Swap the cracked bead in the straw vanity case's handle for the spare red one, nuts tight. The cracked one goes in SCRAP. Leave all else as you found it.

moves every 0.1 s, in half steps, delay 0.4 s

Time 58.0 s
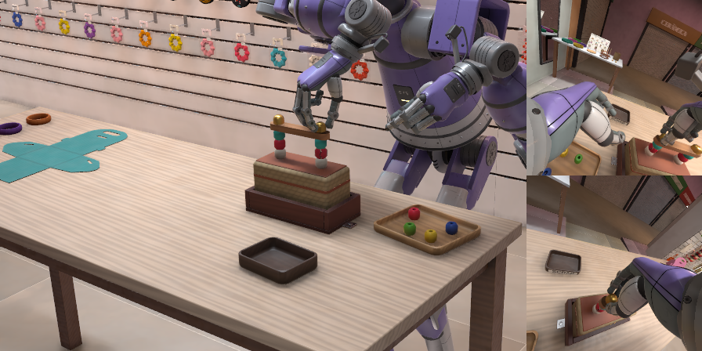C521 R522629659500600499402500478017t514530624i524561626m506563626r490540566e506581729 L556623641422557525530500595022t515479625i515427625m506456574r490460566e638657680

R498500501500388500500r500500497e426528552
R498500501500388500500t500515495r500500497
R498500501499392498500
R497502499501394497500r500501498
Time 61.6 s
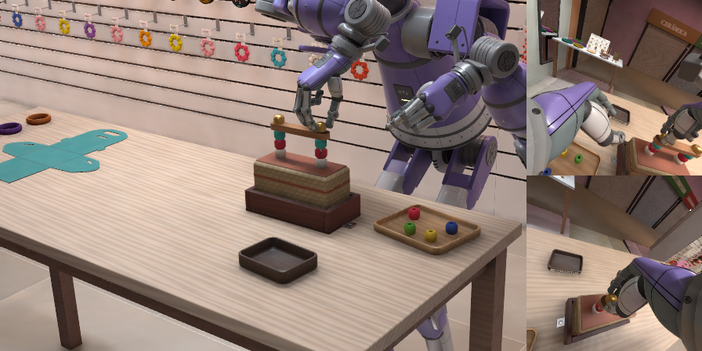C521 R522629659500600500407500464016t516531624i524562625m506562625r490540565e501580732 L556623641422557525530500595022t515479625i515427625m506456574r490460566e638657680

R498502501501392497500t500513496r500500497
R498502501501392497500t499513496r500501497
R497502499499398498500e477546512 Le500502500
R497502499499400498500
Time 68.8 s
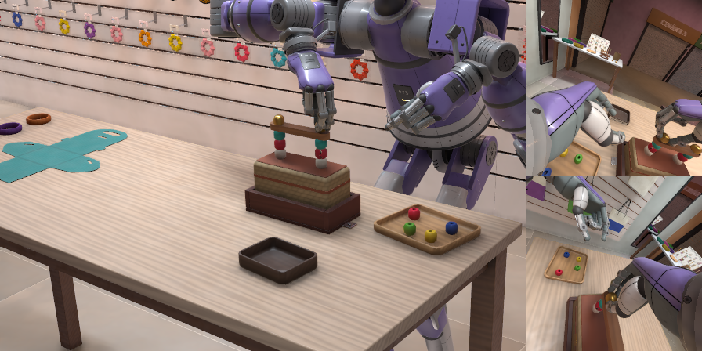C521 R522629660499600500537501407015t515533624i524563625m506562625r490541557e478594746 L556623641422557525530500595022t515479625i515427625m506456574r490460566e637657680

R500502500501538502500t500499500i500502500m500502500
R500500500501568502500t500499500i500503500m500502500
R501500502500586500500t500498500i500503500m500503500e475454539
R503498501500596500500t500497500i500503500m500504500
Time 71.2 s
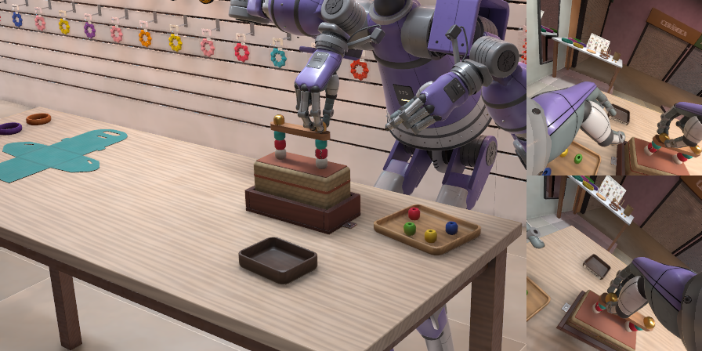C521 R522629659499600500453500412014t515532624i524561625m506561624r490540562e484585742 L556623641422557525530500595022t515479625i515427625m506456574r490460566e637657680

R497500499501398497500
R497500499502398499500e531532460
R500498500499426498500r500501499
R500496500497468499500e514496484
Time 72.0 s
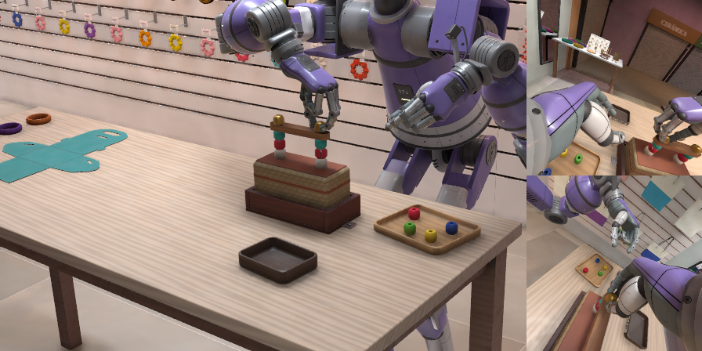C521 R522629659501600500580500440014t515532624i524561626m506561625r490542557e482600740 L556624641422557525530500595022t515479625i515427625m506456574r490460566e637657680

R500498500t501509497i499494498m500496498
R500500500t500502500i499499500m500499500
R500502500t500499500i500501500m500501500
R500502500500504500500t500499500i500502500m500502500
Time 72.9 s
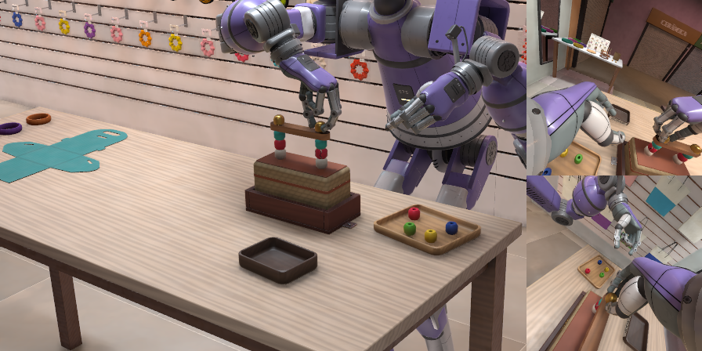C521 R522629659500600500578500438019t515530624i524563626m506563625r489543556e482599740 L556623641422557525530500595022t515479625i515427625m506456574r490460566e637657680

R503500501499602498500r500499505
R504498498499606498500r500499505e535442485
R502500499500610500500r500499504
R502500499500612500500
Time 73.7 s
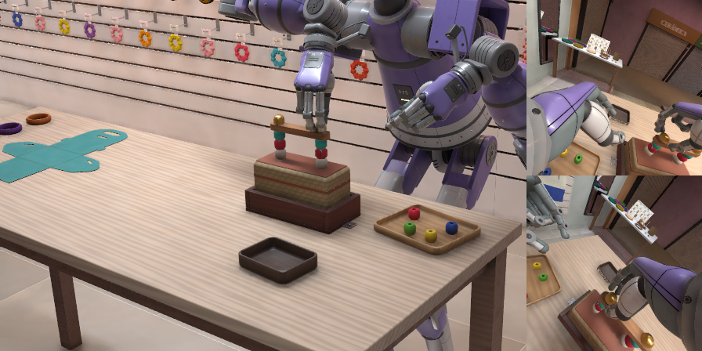C521 R522629660500600500446501416029t515525624i524569626m506569625r490541566e488580740 L556623641422557525530500595022t515479625i515427625m506456574r490460566e637657680

R503502501503542501500t501499500i499496501m500495500
R501502502503498501500m500499499
R501502502502460499500t501506499i499500500m500497499
R501502502500426500500t501513497i499497498m500495498r500500498
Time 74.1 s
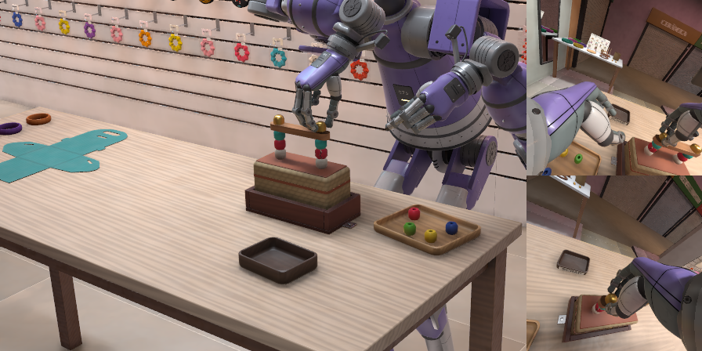C521 R522629659501600499403500474018t514530625i524563625m506562626r490541566e505580729 L556624641422557525530500595022t515479625i515427625m506456574r490460566e637657680

R501500502500404500500t501516496i499495497m500493497r500500497
R500500500499392498500i499493497m500493497r500500497e414512556
R500500500501388497500t501514495i499492497m500492496r500500497
R500500500499390498500i499493498r500500497
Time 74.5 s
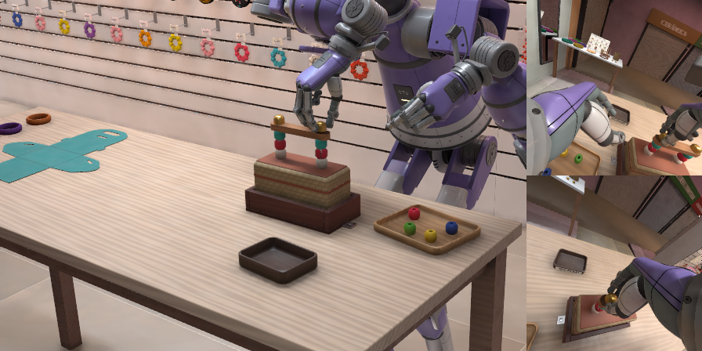C521 R522629659500600500412500452016t515531624i523562626m506561625r490541565e499581732 L556623641422557525530500595022t515479625i515427625m506456574r490460566e637657680

R500500500500392500500e447542537
R500498500500394500500t500514496m499493498r500501497
R498498501500398500500
R497500499499398498500
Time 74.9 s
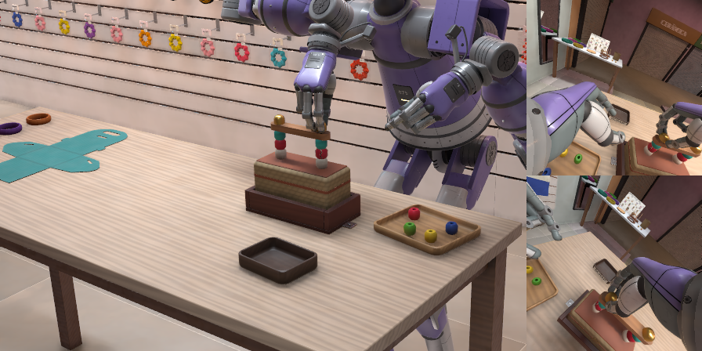C521 R522629659500600501474501403015t516532624i523562625m506560625r490541561e482586743 L555623641422557525530500595022t515479625i515427625m506456574r490460566e637657680

R497500499499396498500m500493497r500501498
R500498500498408501500e533524459
R500496500498446501500
R501494502e509488491
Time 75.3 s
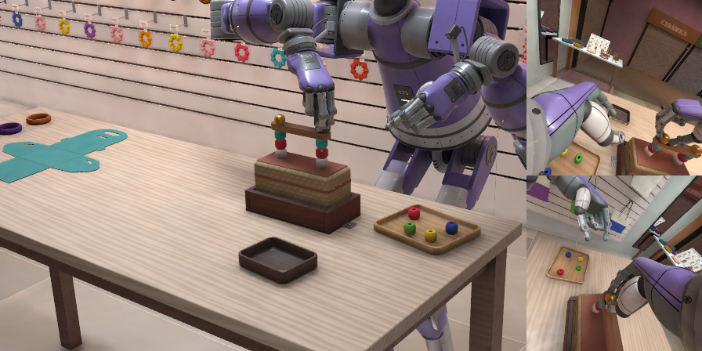C521 R522629659500600501549501413015t516532624i523563625m506560625r490542558e478596745 L556623641422557525530500595022t515479625i515427625m506456574r490460566e637657680

R501494502
hold
hold
R500498500t499510497i500495499m500495498
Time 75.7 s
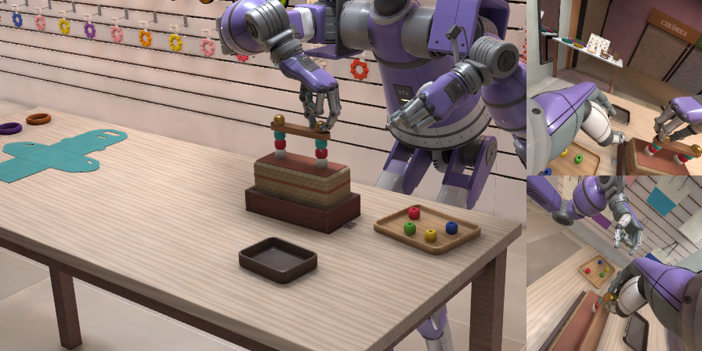C521 R522629659500600500581500441015t516532624i523562625m506560625r490542557e482599740 L556624641422557525530500595022t515479625i515427625m506456574r490460566e637657680

Rt500502500i500499500m500499500
R500500500t500499500i500501500m500501500
R500502500500504500500t500499500i499502500m500501500
R500502500500524500500t500498500i500502500m500502500
R501502502500548500500t500498500i500502500m500502500
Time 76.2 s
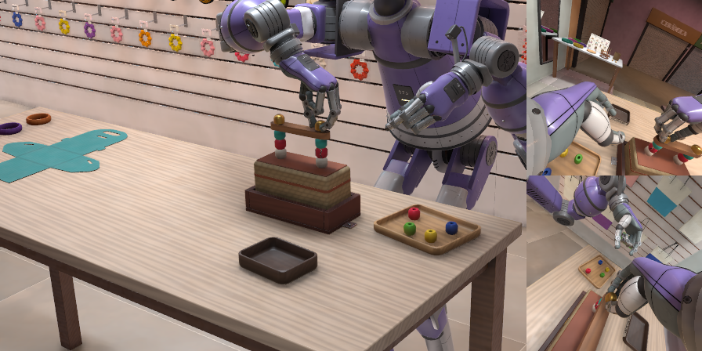C521 R522628659500600500580500440016t516531624i524563626m506561625r490542557e482599740 L556623641422557525530500595022t515479625i515427625m506456574r490460566e637657680

R501502502501574502500t500495500i500505500m500507500r500499502
R501500502500592500500i500504500r500499505e483446533
R501500502500602500500i500502500r500498506
R503500501499604498500r500499506
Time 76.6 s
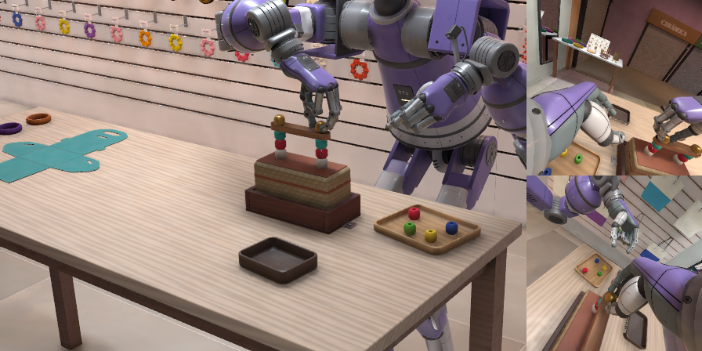C521 R522629659500600500568500427021t516529625i523565626m506563626r490542557e480598743 L556623641422557525530500595022t515479625i515427625m506456574r490460566e637657680

R504500498499606498500r500499504
R501500497500610500500r500500503e555452466
R502500499500612500500
R502498499500614500500t500501500i500499500m500498500e586468444
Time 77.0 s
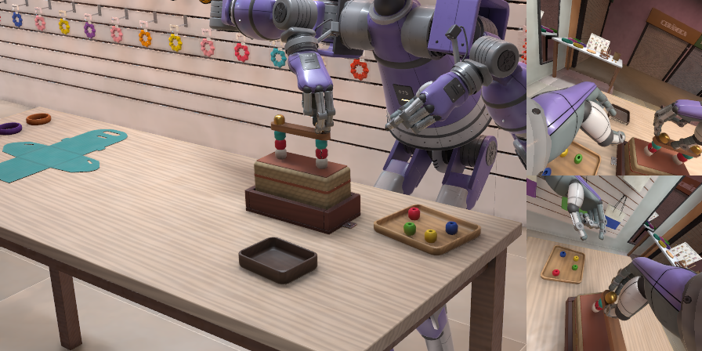C521 R522629660500600501504501400030t515525625i523569626m506569626r490540563e479586747 L556623641422557525530500595022t515479625i515427625m506456574r490460566e637657680

R502500499500610500500t500506500i500494500m500493500e587498437
R502500499500612500500
R503502501502584499500t500505500i500494500m500494500
R503502501503542501500t500500499i500494500m500494500
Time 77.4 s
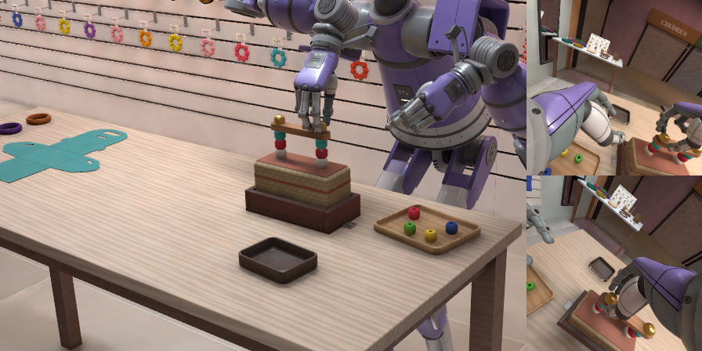C521 R522629659501600500431500428029t515525625i523569626m506569626r490540566e493577738 L556623641422557525530500595022t515479625i515427625m506456574r490460566e637657680

R501502502502498499500t500504499i500498499m500498499
R501500502500460500500t501510497i499497498m500497497r500500498
R500500500500426500500t502516495i499494497m500495496r500500497
R500500500500402500500m500494497r500500497e419500549
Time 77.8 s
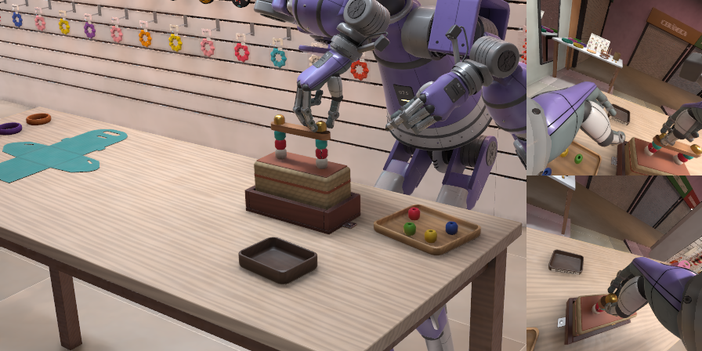C521 R522629659500600500402500479018t515529625i524562626m506561626r490540566e507580729 L556623641422557525530500595022t515479625i515427625m506456574r490460566e637657680

R498498501502394499500i499492498r500500497
R499498503501388497500t500513497r500500497e418522556
R498498501499388498500r500500497
R498498501499390498500t500513496r500501497
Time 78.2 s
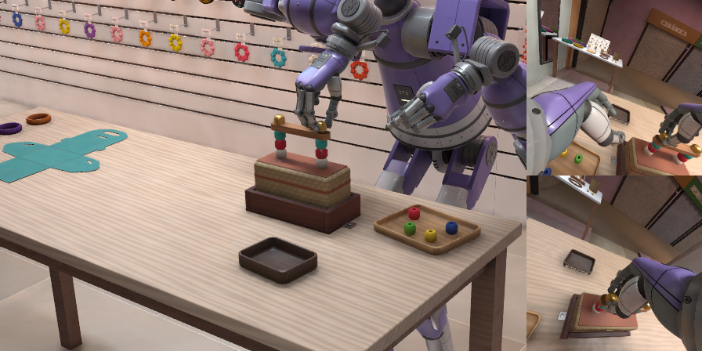C521 R522629659500600500423500437015t516532624i524562625m506561625r490540563e495580735 L556623641422557525530500595022t515479625i515427625m506456574r490460566e637657680

R498498501499394498500
R497500499499394498500r500501497
R497498499499396498500
R497498499502398499500e522538467
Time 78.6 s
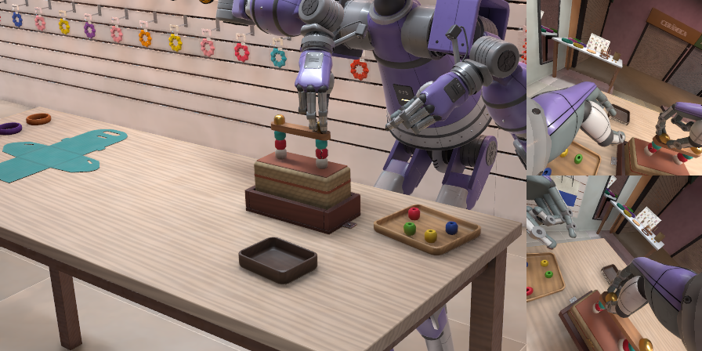C521 R522629660499600501493501400015t516532624i524562625m506561625r490541559e480587745 L556623641422557525530500595022t515479625i515427625m506456574r490460566e637657680

R499498498500408500500r500501499
R502496499497446499500
R503494501500480500500e510492493
R500492500
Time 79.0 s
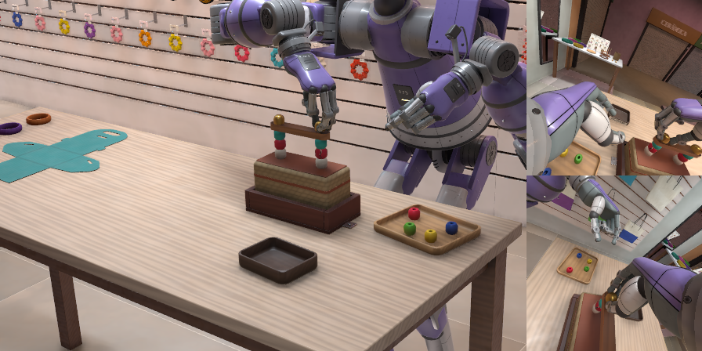C521 R521629660500600501564501423015t516532624i524562625m506561625r490542556e479598743 L555623641422557525530500595022t515479625i515427625m506456574r490460566e637657680

hold
R500496500
hold
Rt500509498i499495499m500496499
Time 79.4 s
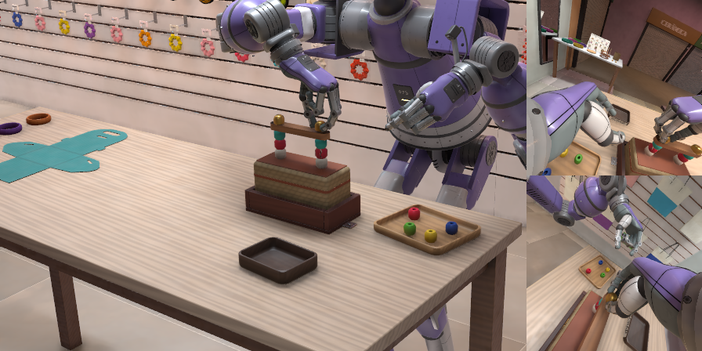C521 R522629659500600501581501441015t516532624i524562625m506561625r490543556e483598740 L555624641422557525530500595022t515479625i515427625m506456574r490460566e637657680

Rt500502500i500499500m500499500
R500500500t500499500i500501500m500501500
R500502500t500499500i500501500m500501500
R500502500500508500500t500498499i500502499m500502499
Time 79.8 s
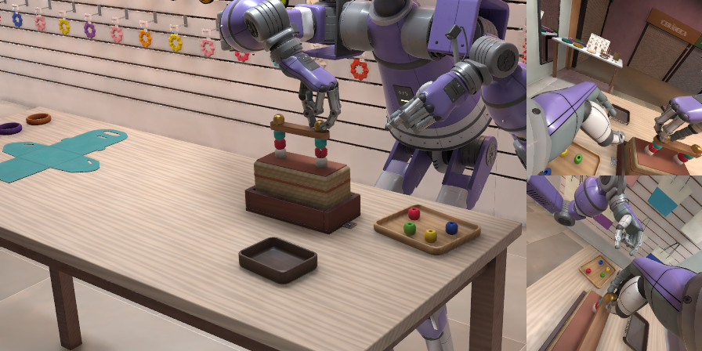C521 R522628659500600501581501441015t516532624i524562625m506561625r490543556e483598740 L555623641422557525530500595022t515479625i515427625m506456574r490460566e637657680

R500502500500530500500t500497499i500502499m500502499
R498502501500554500500t500495500i500505500m500506500r500499502
R501502502500576500500r500499505
R501500502500592500500r500498506e485448532
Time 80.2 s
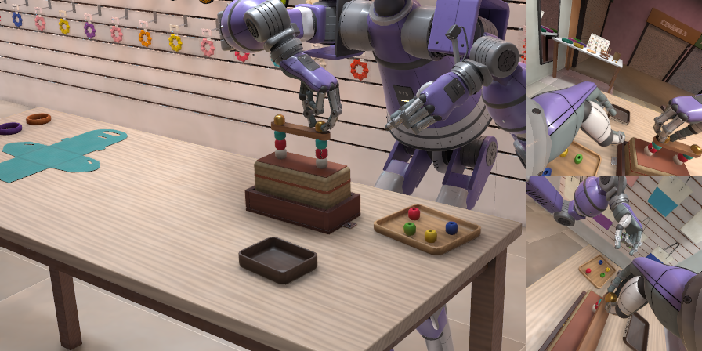C521 R522629659500600501579501439019t515530624i524564626m506563625r490543556e482598740 L556623641422557525530500595022t515479625i515427625m506456574r490460566e637657680

R503500501500600500500r500498506
R503498501500602500500r500499505
R502500499500604500500e539438485
R502500499498610501500
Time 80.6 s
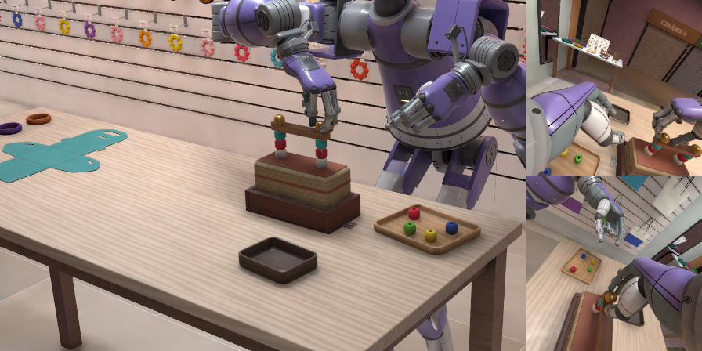C521 R522629659500600501539501408029t515525624i524569626m506569625r490541560e478591746 L555623641422557525530500595022t515479625i515427625m506456574r490460566e637657680

R502500499498614501500r500500501
R504500498500614500500i500498500m500499500e584476445
R503500496500614500500t500506500i500494500m500493500e586508435
R502500499500612500500t500510500m500490500e581538433
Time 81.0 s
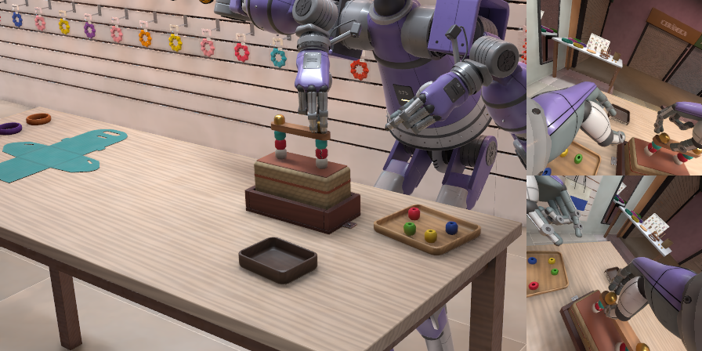C521 R522629660500600501464501407030t515525624i524569626m506569625r490540565e486579744 L555623641422557525530500595022t515479625i515427625m506456574r490460566e637657680

R503502501502582499500t500509500i500494500m500495500
R503502501502540499500t500498500i500494500m500496500
R501502502500494500500t501503498i499498499m500497498
R501502502500456500500t501509497i499496498m500494497r500500497
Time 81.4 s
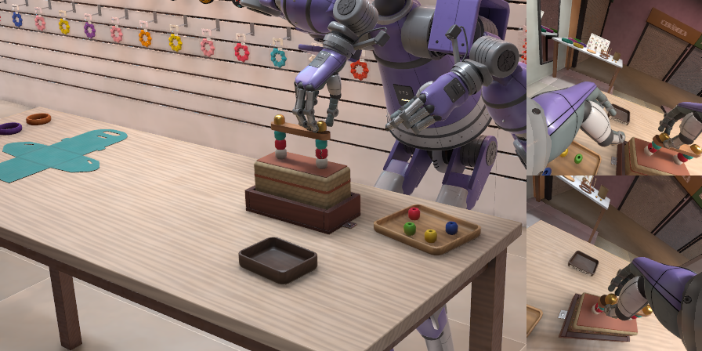C521 R522629659500600499407500463020t515529624i524564626m506563626r490540566e502580731 L556623641422557525530500595022t515479625i515427625m506456574r490460566e637657680

R501502502502424499500t501511497
R500500500502404499500i499496499r500500497
R498500501500392500500m500495498r500500497e415510558
R498500501499386498500t500511497i499494498m500494498
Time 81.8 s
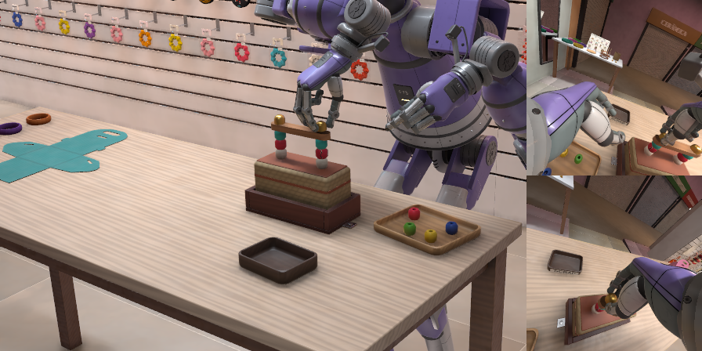C521 R522629659500600499404500470017t515530624i524561625m506561625r490540566e505581729 L556623641422557525530500595022t515479625i515427625m506456574r490460566e637657680

R499500503501390497500t501513496r500500497
R498500501499392498500t500514496i499493498m500493497r500501497
R498500501499394498500e466544521
R498500501500396500500t500513496r500501498
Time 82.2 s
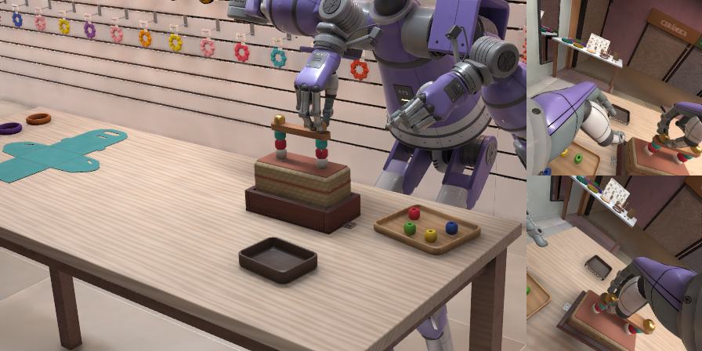C521 R522629659500600500448500415015t516531624i524562625m506561625r490540561e489582738 L555623641422557525530500595022t515479625i515427625m506456574r490460566e637657680

R497500499502400499500m499492497r500501498
R497500499502398499500
R500498500499412498500
R500496500499450498500r500501499e523504475
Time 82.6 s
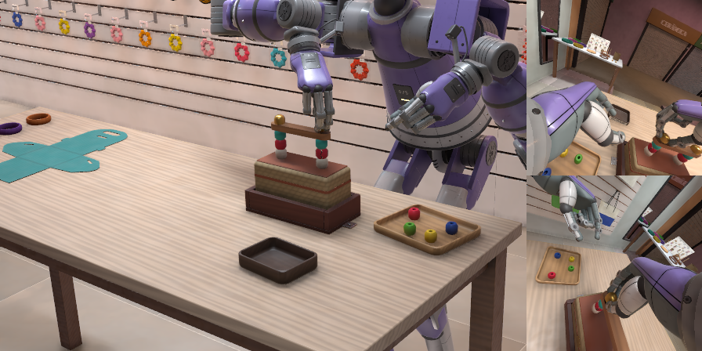C521 R522629660499600500533501406015t515532624i524562625m507561625r490541558e478594746 L556623641422557525530500595022t515479625i515427625m506456574r490460566e637657680

R500494500
Rt500511497i499494498m500493497
Rt500508498i499495499m500495498
hold
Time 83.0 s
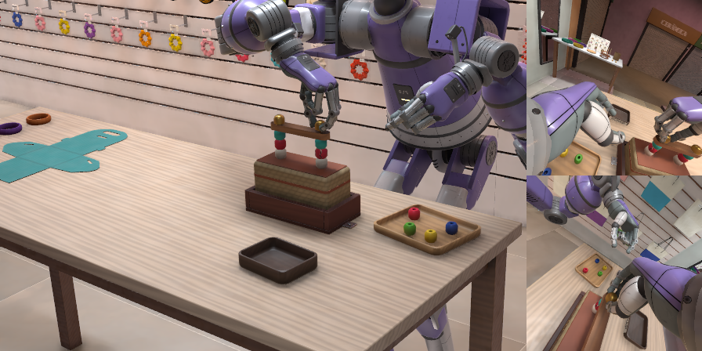C521 R522628659500600500580500440014t515532624i524561625m506561625r490542556e482600740 L555623641422557525530500595022t515479625i515427625m506456574r490460566e637657680

hold
R501478506
R504462513500502500500
R512486539500514500500e469484536 Le499500498
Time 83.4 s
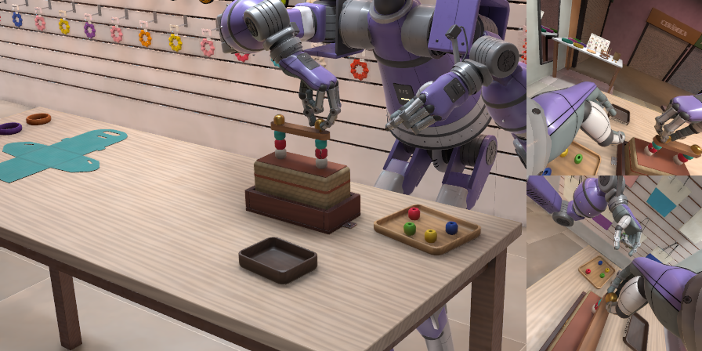C521 R522628659500600501580500440015t515531624i524561626m506561625r490543556e483599740 L556623641422557525530500595022t515479625i515427625m506456574r490460566e637657680

R519524564501528502500
R522550581500534500500t500510497i499495498
R526560583499534498500t500511497m500494498
R527574576500534500500t501513496i499494498m500493497
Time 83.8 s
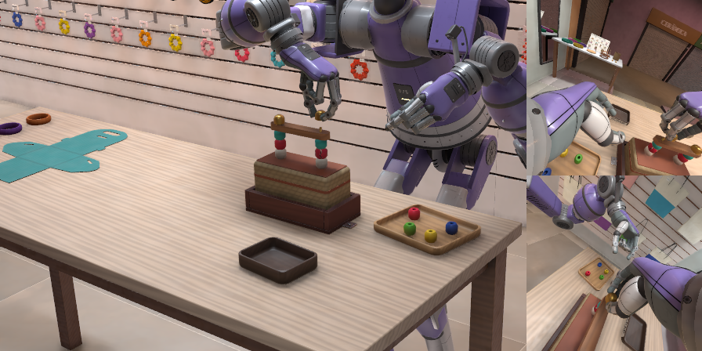C521 R523623661500600500579500439015t515531624i524561626m506561625r490543556e482597740 L556623641422557525530500595022t515479625i515427625m506456574r490460566e637656680

R523582564502534499500t501514496
R519594551502536499500e480522532
R511598537501534497500t501513496
R510602529502534499500
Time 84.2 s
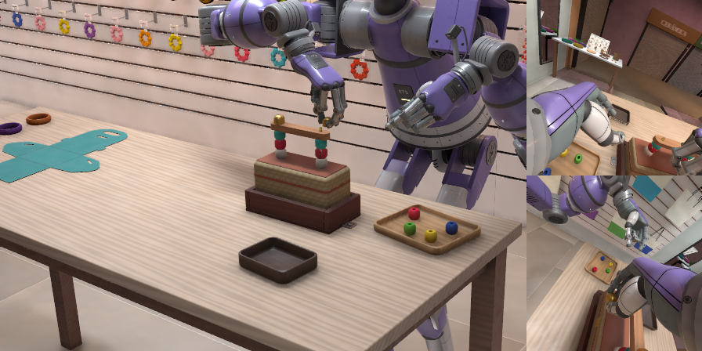C521 R528636680499600500559500419015t515532624i524561625m506561625r490543556e469599757 L556623641422557525530500595022t515479625i515427625m506456574r490460566e637657680

R506596521500532500500
R505580515500524500500
R504564509500514500500t501510497m500494498e502540499
R502550504t501509498i499495499m500495498e504528498
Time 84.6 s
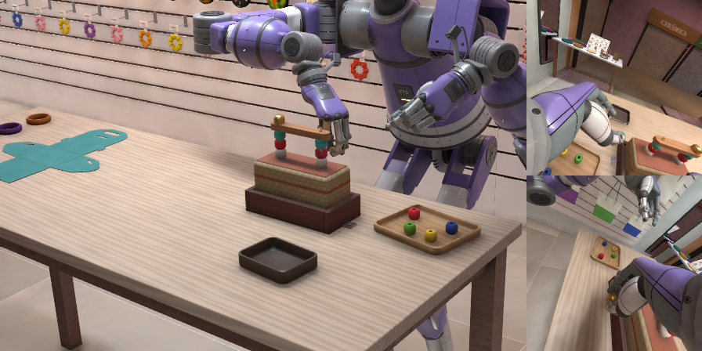C521 R531657689500600501537501407014t515532624i524561625m506561625r490543556e466607762 L556623641422557525530500595022t515479625i515427625m506456574r490460566e637657680

R500540500500502500500t500506499i499497499m500496499e504522498
R500522500t500502499i500499499m500499499
R500508500t500500499i500501500m500501500
Rt500499500i500501500
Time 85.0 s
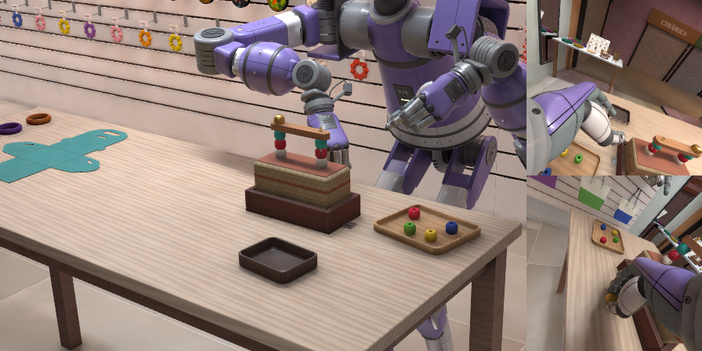C521 R532672691500600501525501403015t515532624i524561625m506561625r490543556e466616762 L556623641422557525530500595022t515479625i515427625m506456574r490460566e637657680

Rt500499500i500502500m500502500
Rt500498500i500503500m500503500
Rt500495500i500507500m500507500r500499502
Rt500494500i500507500m500508500r500499505
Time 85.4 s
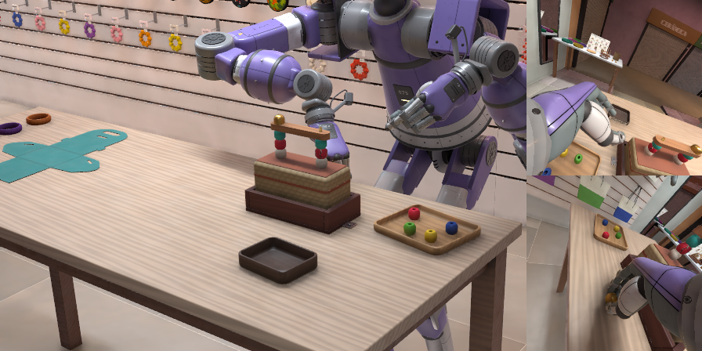C521 R532675691500600501525500403018t515530624i524562625m506562625r490543556e467618762 L556623641422557525530500595022t515479625i515427625m506456574r490460566e637657680

Rr500499505
Rt501497500r500499506
Ri499501500r500499505
Rr500499504
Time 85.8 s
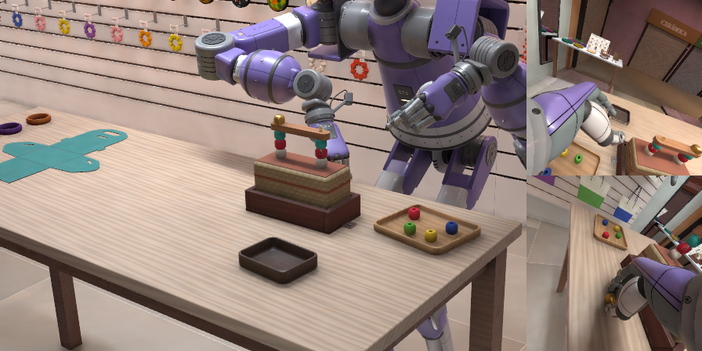C521 R532675691500600501525501403029t514525624i524569625m506569625r490542558e467618762 L556623641422557525530500595022t515479625i515427625m506456574r490460566e637657680

hold
hold
R500474500
R500448500500502500500
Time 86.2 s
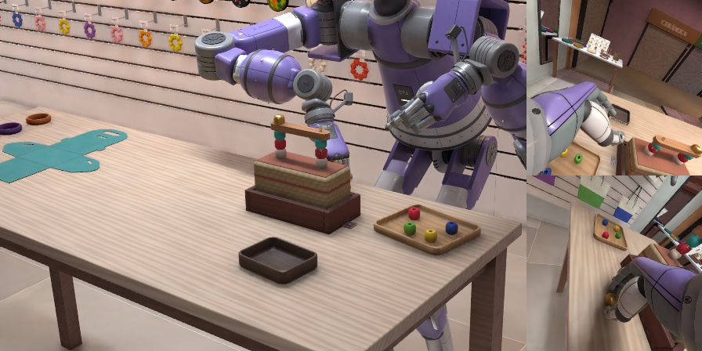C521 R532675691500600501525501403034t515523624i523571625m506571625r490540565e467618762 L556623641422557525530500595022t515479625i515427625m506456574r490460566e637657680

R500434500500510500500
R500436500500518500500
R500434500500528500500e505458487
R500432500500536500500e512454479
R500434500501538502500e514454475
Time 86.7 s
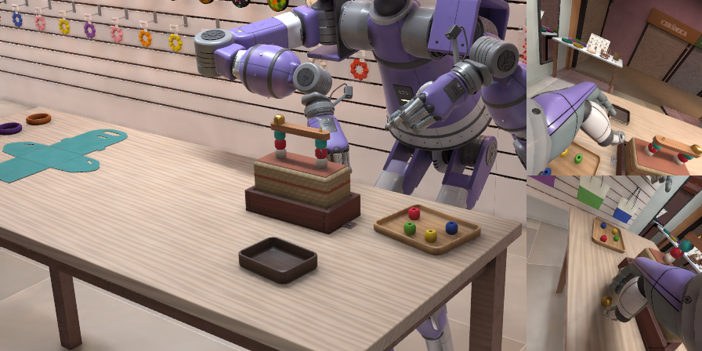C521 R532668691500600501523500403034t515522624i523571625m506571625r490540566e466613761 L556623641422557525530500595022t515479625i515427625m506456574r490460566e637657680

R500434500501540502500e516452474
R502436499500538500500
R500436500500538500500
R496442497501538502500
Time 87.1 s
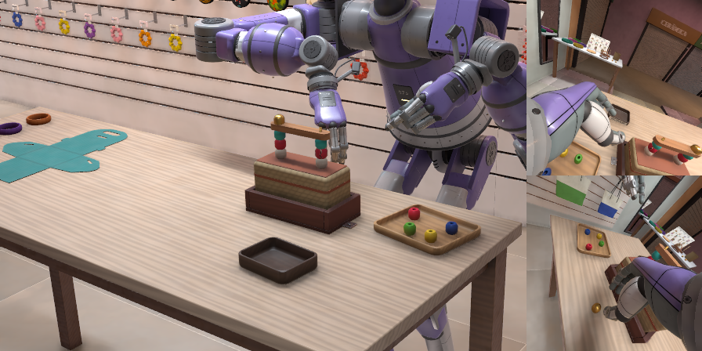C521 R532654691500600500501500400034t515522624i523571625m506571625r490540566e468604758 L556623641422557525530500595022t515479625i515427625m506456574r490460566e637657680

R493446495501540502500
R489452492500540500500
R485454492500538500500
R479458490500538500500e520462490
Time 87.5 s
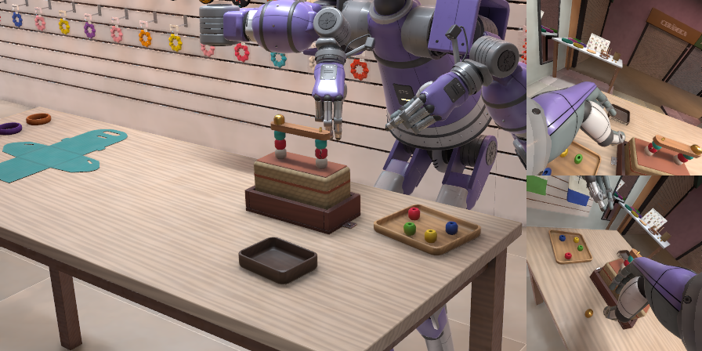C521 R531640691500600500473500404034t515522624i523571625m506571625r490540566e473594752 L556623641422557525530500595022t515479625i515427625m506456574r490460566e637657680

R476464487501538502500e521454494
R470468484501540502500e521450498
R466472481500538500500e520458499
R458478478500540500500e519460502
